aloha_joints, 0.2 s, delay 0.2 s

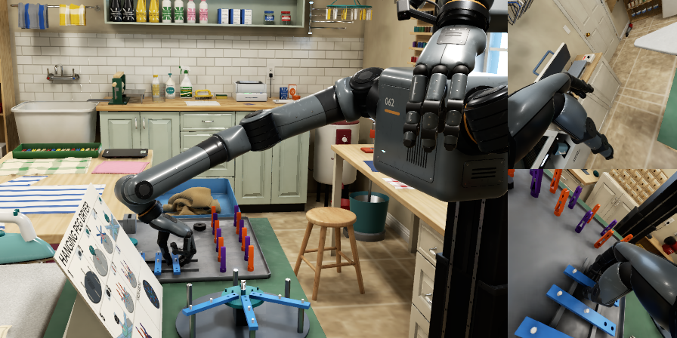R joints 58 39 -67 45 95 -105 -156, 551 -338 22, 0 0 -100, -99 16 0, 13, tips 17 30 123, 25 59 124, 6 60 124, -13 40 66. L joints 69 147 -38 144 108 -79 71, 361 397 480, -1 0 -100, -73 -69 0, 96, tips 17 13 122, 29 -106 123, 6 -107 125, -18 -107 121. Torso joints 801. Base. Camera 808 1005 605, -31 -92 -24, -95 32 2
[1.208, 2.561, -0.656, 2.514, 1.890, -1.377, 1.245, 1.00, 0.017, 0.013, 0.122, 0.029, -0.106, 0.123, 0.006, -0.107, 0.125, -0.018, -0.107, 0.121, 1.020, 0.684, -1.176, 0.791, 1.657, -1.830, -2.715, 0.13, 0.017, 0.030, 0.123, 0.025, 0.059, 0.124, 0.006, 0.060, 0.124, -0.013, 0.040, 0.066, 0.801, 0.000, 0.000, 0.000]

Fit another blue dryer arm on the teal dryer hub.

[1.210, 2.563, -0.656, 2.515, 1.891, -1.377, 1.244, 1.00, 0.017, 0.013, 0.122, 0.029, -0.106, 0.123, 0.006, -0.107, 0.125, -0.018, -0.107, 0.121, 1.016, 0.733, -1.155, 0.876, 1.676, -1.846, -2.657, 0.00, 0.019, 0.050, 0.116, 0.024, 0.049, 0.121, 0.006, 0.052, 0.120, -0.013, 0.040, 0.062, 0.802, 0.000, 0.000, 0.000]
